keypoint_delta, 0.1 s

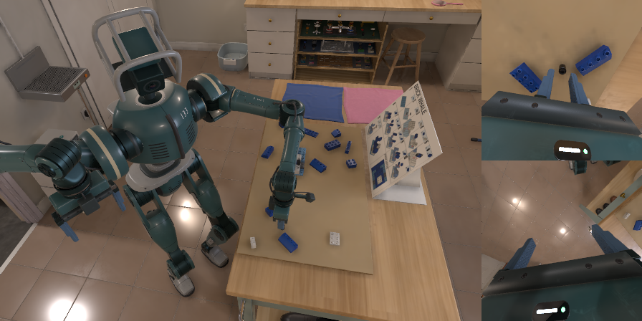R -370 630 439, 0 100 0, 74 0 68, 110. L 92 957 639, 0 100 0, -25 0 -97, 30. Base. Camera 1008, -4 71 70, 100 5 0

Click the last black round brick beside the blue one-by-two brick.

R500500500 L501515500499501499499501499 B500500500
